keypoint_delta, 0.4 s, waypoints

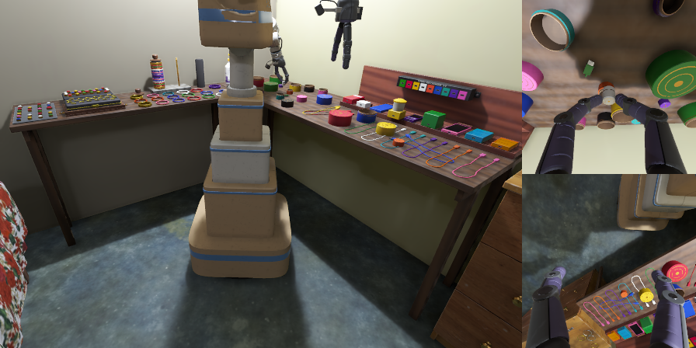R 229 107 877, 0 100 0, 1 0 100, 126, tips 0 -74 146, 0 74 147. L 139 330 1699, 32 92 23, -58 0 81, 17, tips 0 17 146, 0 -17 147. Base. Camera 1142, 1 49 87, 100 -3 0

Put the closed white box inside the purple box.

R500500500i500500500 L399501498495501495483501524t500498499i500503499 B500500500
